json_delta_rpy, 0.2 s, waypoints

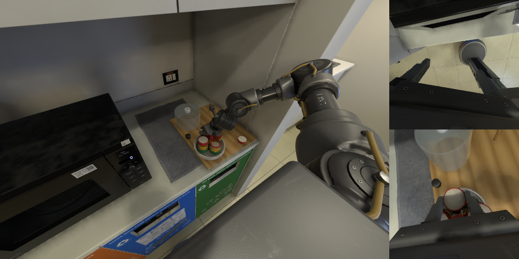R 536 -373 1029, 58 1 -81, 1 -100 0, 51. L 351 330 1320, 0 0 -100, -34 -94 0, 110. Base. Head -32 46. Camera 119 -43 1585, 59 -37 -72, -53 -85 0

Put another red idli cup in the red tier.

{"right": {"position": {"x": -0.2, "y": -0.1, "z": -0.1}, "grip": 0.43}, "left": {"position": {"x": 0.0, "y": 0.1, "z": -0.1}}}
